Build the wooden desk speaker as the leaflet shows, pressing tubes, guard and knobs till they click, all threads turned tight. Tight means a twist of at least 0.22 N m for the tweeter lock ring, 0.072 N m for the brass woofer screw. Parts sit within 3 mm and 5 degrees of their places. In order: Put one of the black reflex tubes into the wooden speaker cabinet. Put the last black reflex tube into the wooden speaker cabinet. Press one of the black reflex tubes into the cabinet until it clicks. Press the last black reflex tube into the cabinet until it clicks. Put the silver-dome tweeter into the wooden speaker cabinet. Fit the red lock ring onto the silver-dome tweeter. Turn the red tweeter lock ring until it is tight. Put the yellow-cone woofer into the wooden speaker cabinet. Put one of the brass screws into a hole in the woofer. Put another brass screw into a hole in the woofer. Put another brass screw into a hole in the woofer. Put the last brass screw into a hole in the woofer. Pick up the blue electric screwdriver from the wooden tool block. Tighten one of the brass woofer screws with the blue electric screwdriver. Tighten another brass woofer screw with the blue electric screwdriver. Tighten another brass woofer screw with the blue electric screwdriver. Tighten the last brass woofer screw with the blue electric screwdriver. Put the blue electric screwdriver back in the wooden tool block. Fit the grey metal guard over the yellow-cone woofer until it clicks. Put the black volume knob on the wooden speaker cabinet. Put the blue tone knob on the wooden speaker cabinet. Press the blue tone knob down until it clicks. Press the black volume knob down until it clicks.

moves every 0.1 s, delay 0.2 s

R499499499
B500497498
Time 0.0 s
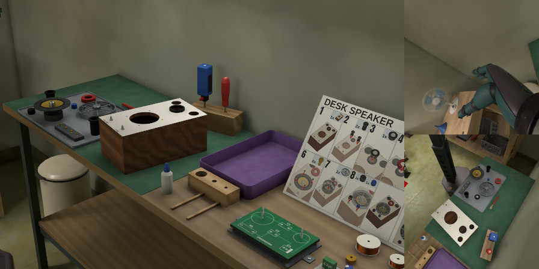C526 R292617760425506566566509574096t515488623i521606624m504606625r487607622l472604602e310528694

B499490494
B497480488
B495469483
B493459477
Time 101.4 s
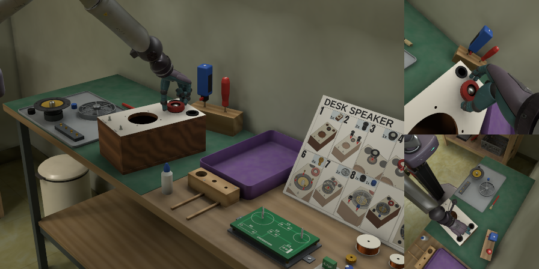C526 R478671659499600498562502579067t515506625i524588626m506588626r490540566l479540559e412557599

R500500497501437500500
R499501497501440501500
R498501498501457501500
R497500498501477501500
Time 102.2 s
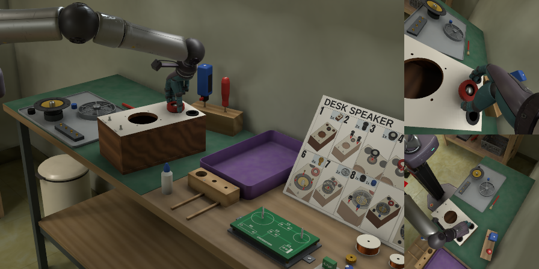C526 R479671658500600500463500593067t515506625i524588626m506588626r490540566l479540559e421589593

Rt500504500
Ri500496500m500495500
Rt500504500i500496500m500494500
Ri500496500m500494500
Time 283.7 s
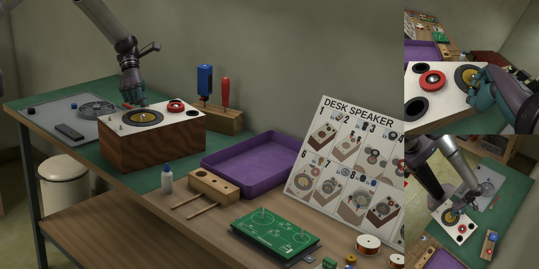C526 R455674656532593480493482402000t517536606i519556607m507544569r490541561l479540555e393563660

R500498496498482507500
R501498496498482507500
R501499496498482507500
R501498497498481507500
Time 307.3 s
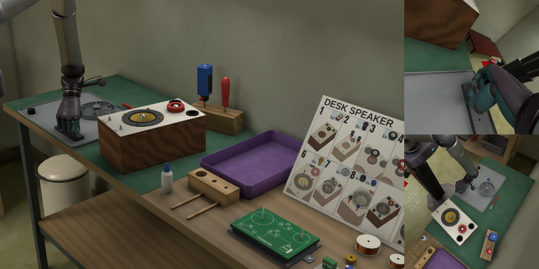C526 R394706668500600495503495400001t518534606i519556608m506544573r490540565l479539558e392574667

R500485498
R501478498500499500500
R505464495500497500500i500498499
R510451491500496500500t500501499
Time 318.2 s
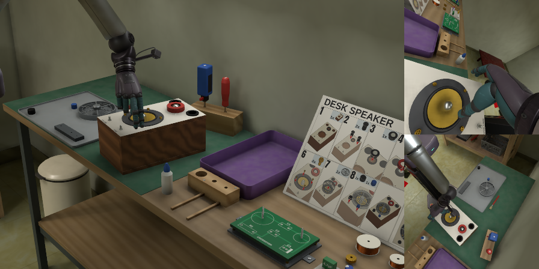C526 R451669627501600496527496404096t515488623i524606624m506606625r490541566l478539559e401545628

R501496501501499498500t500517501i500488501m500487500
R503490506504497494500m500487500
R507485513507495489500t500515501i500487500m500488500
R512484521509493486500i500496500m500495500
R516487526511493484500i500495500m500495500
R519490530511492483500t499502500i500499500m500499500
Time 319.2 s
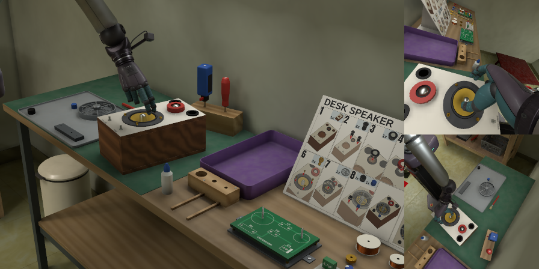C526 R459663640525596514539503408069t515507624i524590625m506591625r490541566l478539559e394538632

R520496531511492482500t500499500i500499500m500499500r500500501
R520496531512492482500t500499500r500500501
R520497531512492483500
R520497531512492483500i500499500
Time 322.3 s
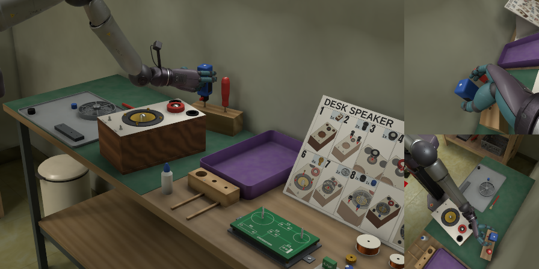C526 R502659699552523583585500447066t515506624i524587625m506588625r490540566l478539559e411577643

hold
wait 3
Rt500505500i500495500m500495500
hold
Ri500495500m500495500
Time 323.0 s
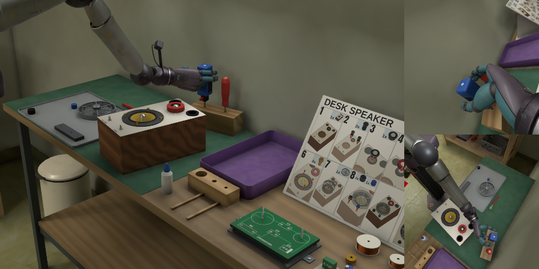C526 R503659700552523582585500447066t515506624i524587625m506588625r490540566l478539559e411578644

Rt500504500i500495500m500495500
Rt500504500i500495500m500495500
Rt500504500i500495500m500495500
Rt500504500i500495500m500495500
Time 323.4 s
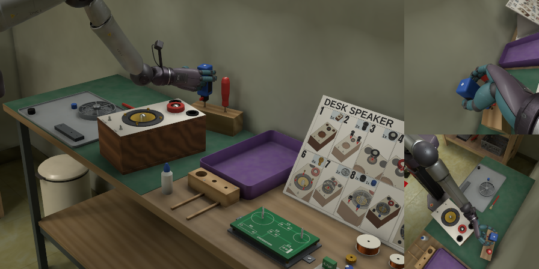C526 R503659700552523582585500447054t515512624i524580625m506581625r490540566l478539559e411578644

Rt500504500i500495500m500495500
Rt500504500i500495500m500495500
Rt500504500i500495500m500495500
Rt500504500i500495500m500495500
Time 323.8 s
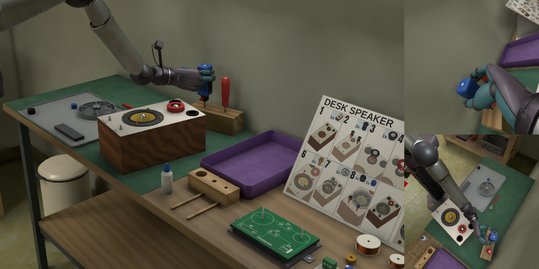C526 R503659700552523582585500447044t515516624i524575625m506576625r490540566l478539559e411578644

Rt500499500i500499500m500498500
Rt501513498i499494499m500495498r500500499
Rt502527493i498488497m500489496r500500497l501500497
Rt503537488i498483495m500484494
Rr500500497
Rt503536488i498481494m499482493r500500497l501500498
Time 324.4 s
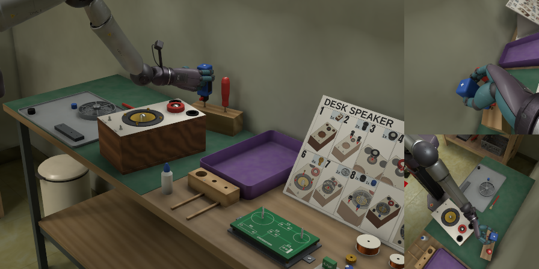C526 R503659700552523582585500447037t515519624i523571625m506571625r490540564l479539558e411578644

Rt503535488l501500498
Rr500500497l500500498
hold
Ri498481495r500500497l500500498
hold
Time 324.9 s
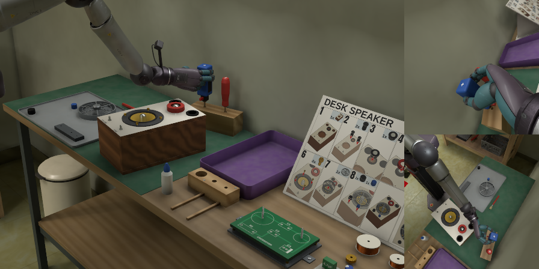C526 R503659700552523582585500447036t515520624i524571625m506571625r490540561l479540555e411578644

Rl502499501
Rr500501499
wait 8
R499487499
R499474499
R500460499
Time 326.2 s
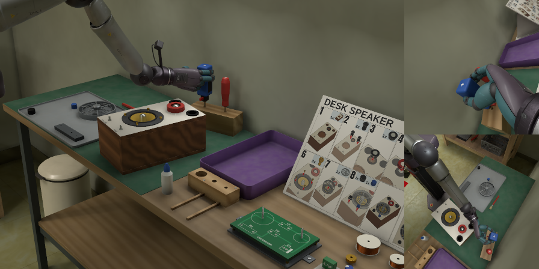C526 R503659700552523582585500447036t515520624i524571626m506571625r491541558l480539554e411578644

R499456499
R498453498500502499500
R496452495500504500500
R491451486500508500500e479459501
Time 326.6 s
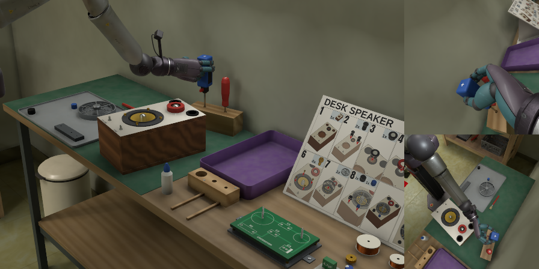C526 R503649700552523582585500447036t514520624i523571626m506571625r491541558l480539554e409569643

R485451475500512500500
R478457463501515500500
R473464455501516500500
R471474448500516501500
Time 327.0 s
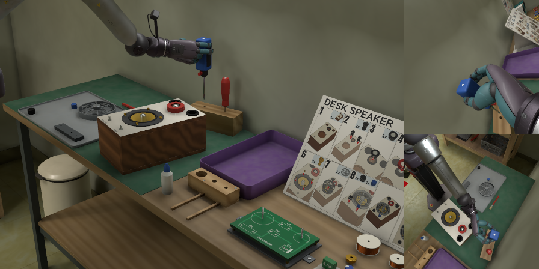C526 R500633696558523578580500440036t514520624i523571626m506571625r491541558l480539554e402555642

R470480446500516501500
R469484445500516501500
R469487445501516500500
R469487445500515500500
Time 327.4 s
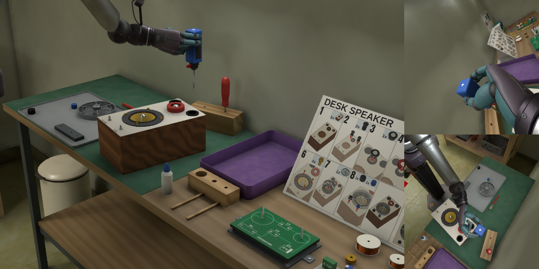C526 R492622679572523565567501426036t514520624i523571626m506571625r491541558l480539554e393541638

R469489445500516500500
R469490445500516501500
R469495445501516501500
R471503449501515501500
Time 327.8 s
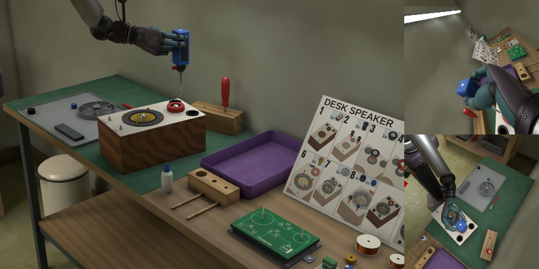C526 R481618659583524551552502415036t514520624i523571626m506571625r491541558l480539554e386532634

R475512455500514500500
R483519469500511500500
R490521481500508500500
R496515492
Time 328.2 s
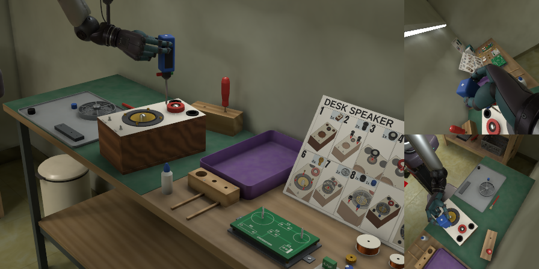C526 R472618641590524535536503407036t514520624i523571626m506571625r491541558l480539554e382528631

hold
hold
hold
hold
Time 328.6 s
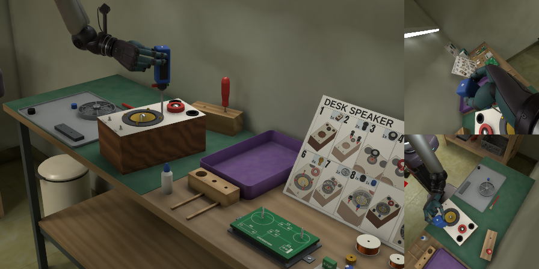C526 R470624636593525529529503404036t513520624i523570626m506571625r491541558l480539554e385532633

hold
hold
R496501505
R494503509
R494504510
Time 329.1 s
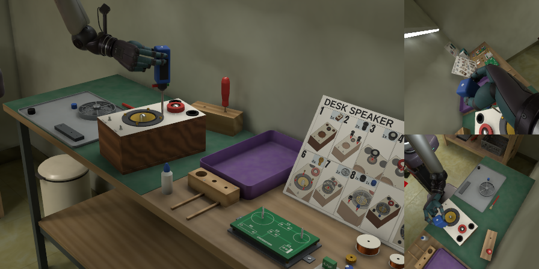C526 R470624636593525529529503404036t513520624i523570626m506571625r491541558l480539554e385532633

R496503505
R498503501
R499504499
R499505499
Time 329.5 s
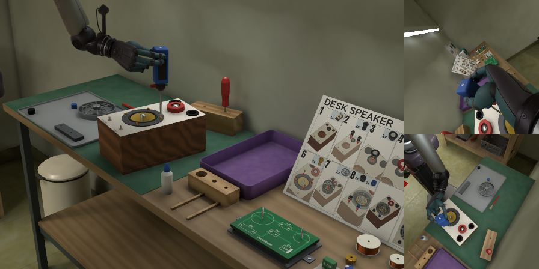C526 R468625639593525529529503404036t513520624i523570626m506571625r491541558l480539554e386533635

R499506499
hold
hold
hold
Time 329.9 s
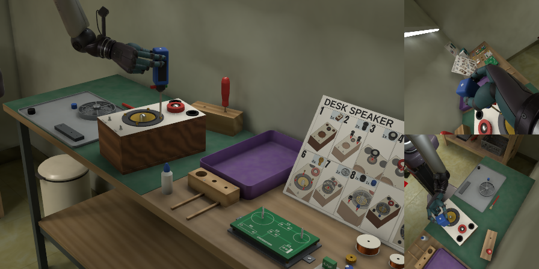C526 R468626639593524529529503404036t514520624i524570626m506571625r491541558l480539554e387534636

hold
hold
hold
hold
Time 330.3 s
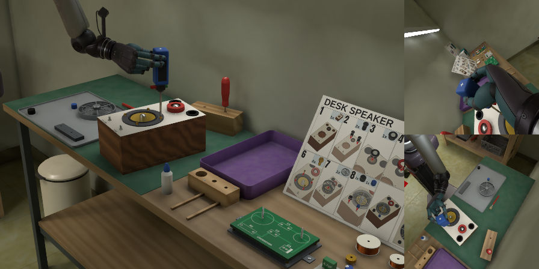C526 R468627639593524529529503404036t515520624i524571626m507571625r491541558l480539554e387534636

hold
R499504499
hold
hold
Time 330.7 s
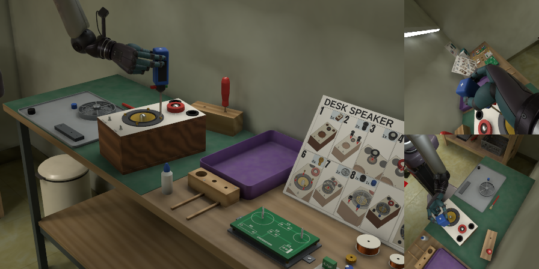C526 R468627639593524529529502404036t515520624i524571626m507571625r491541558l480539554e387534636

R498504499
hold
hold
hold
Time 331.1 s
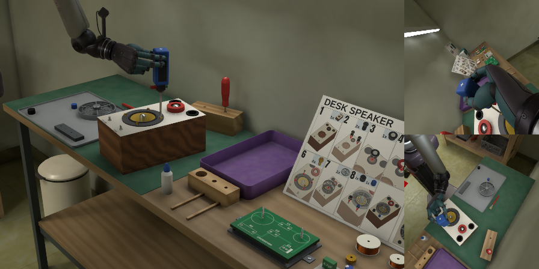C526 R468627639593524529529502404036t515520624i524571626m507571625r491541558l480539554e387534636

R499504499
hold
hold
R498504499
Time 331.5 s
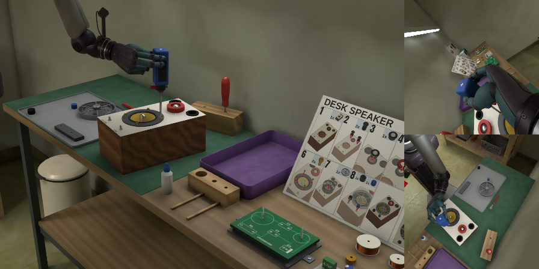C526 R468627639593524529529502404036t515520624i524571626m507571625r491541558l480539554e387534636

hold
hold
hold
R499504499
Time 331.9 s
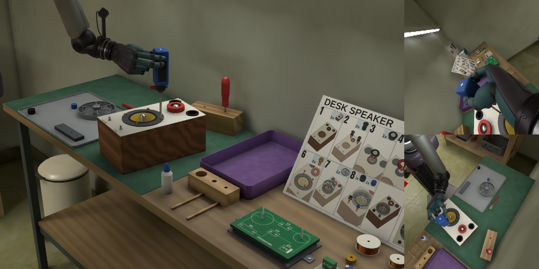C526 R468627639593524529529502404036t515520624i524571626m507571625r491541558l480539554e387535636

hold
hold
hold
hold
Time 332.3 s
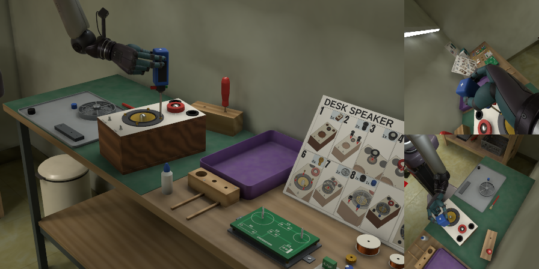C526 R468627639593524529529502404036t515520624i524571626m507571625r491541558l480539554e387535636

hold
hold
R498504499
hold
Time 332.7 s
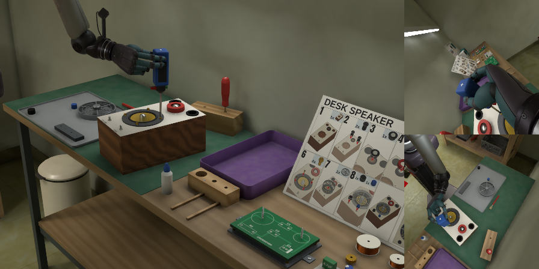C526 R468627639593524529529502404036t515520624i524571626m506571625r491541558l480539554e387535636

hold
hold
hold
hold
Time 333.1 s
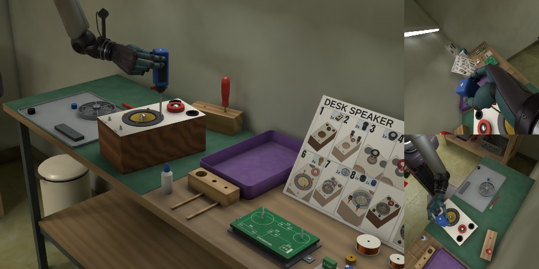C526 R468627639593524529529502404036t515520624i524571626m506571625r491541558l480539554e388535636

hold
hold
hold
hold
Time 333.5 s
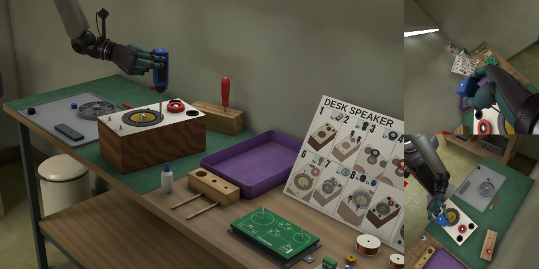C526 R468627639593524529529502404036t515520624i524571626m506571625r491541558l480539554e388535637

hold
hold
hold
hold
